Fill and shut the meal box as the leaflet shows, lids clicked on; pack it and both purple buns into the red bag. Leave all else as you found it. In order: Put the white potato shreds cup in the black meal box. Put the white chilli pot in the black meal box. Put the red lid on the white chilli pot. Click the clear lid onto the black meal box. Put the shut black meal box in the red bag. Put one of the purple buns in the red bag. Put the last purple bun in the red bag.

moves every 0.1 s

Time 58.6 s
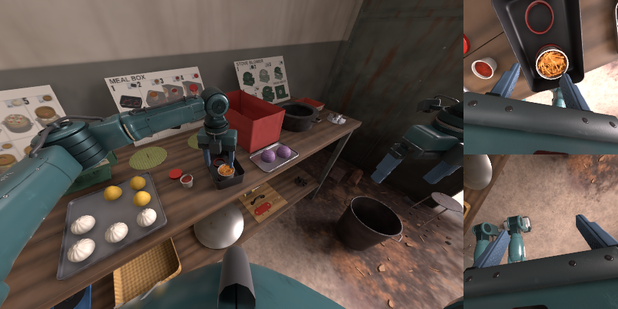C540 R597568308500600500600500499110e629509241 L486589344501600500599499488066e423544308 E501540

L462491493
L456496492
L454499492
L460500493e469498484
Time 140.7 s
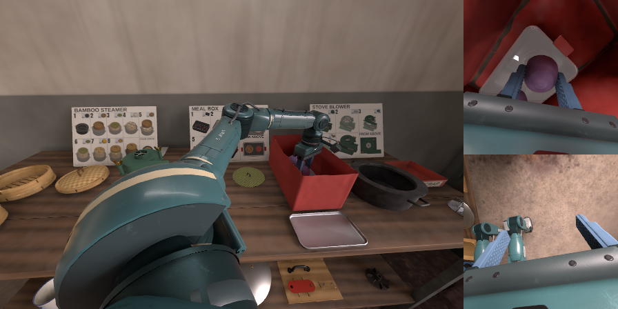C530 R615571175500600500543500410110e568513116 L572595381500600500416500445049e502532354 E565530

hold
L500500500500500500519
hold
hold
hold
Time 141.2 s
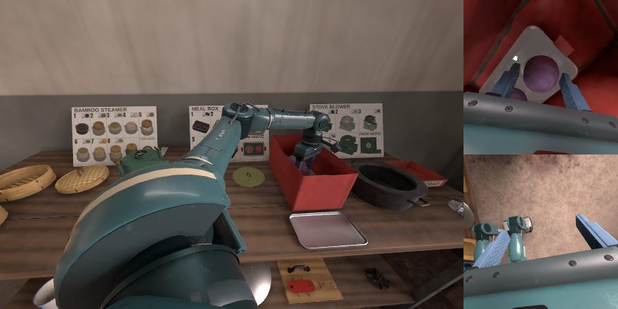C530 R615571175500600500543500410110e568513116 L572595381500600500416500445068e502532354 E565530

hold
hold
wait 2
L500495500
L500489500
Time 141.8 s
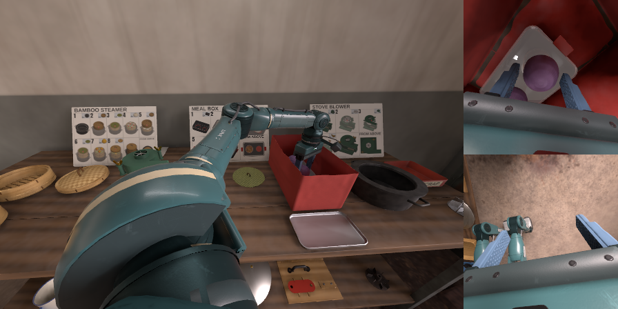C530 R615571175500600500543500410110e568513116 L572594381500600500416500445068e502532354 E565530

L500480500
L500472500
L500463500
L500458499
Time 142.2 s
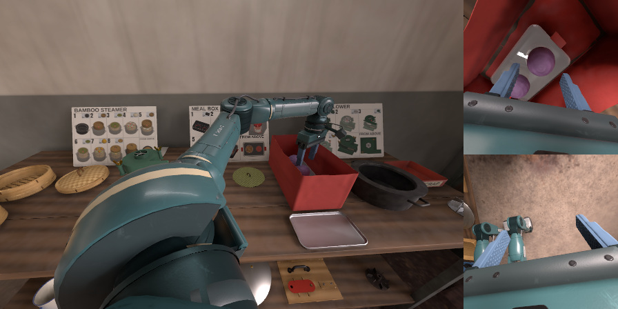C530 R615571175500600500543500410110e568513116 L572580381500600500416500445068e502528353 E565530

L500459495e501482495
L500463489
L500468481
L501475472
